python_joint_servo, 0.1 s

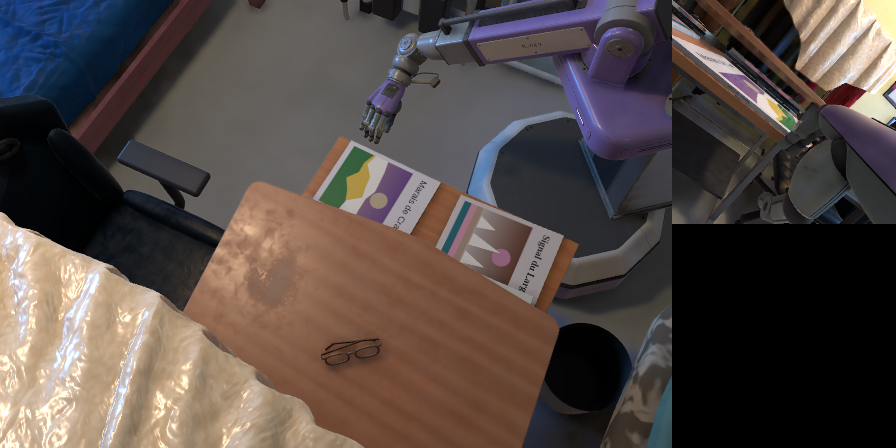R joints 33 57 68 77 -71 -119, 561 -97 634, 36 39 -85, 57 62 53, 55, tips 15 13 122, 21 82 123, 4 83 123, -12 82 120, -28 84 106. Torso joints 541. Camera 702 816 2164, 2 -41 -91, -98 19 -10
arm.servo_j([0.584, 1.000, 0.068, 1.341, -1.247, -2.079])
arm.gripper.move(0.055)
arm.move_thumb(0.015, 0.013, 0.122)
arm.move_index(0.021, 0.082, 0.123)
arm.move_middle(0.004, 0.083, 0.123)
arm.move_ring(-0.012, 0.082, 0.120)
arm.move_little(-0.028, 0.084, 0.106)
torso.move(0.541)

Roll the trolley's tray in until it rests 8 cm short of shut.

arm.servo_j([0.558, 0.997, 0.076, 1.339, -1.244, -2.069])
arm.move_thumb(0.015, 0.012, 0.122)
arm.move_index(0.021, 0.083, 0.123)
arm.move_ring(-0.012, 0.083, 0.120)
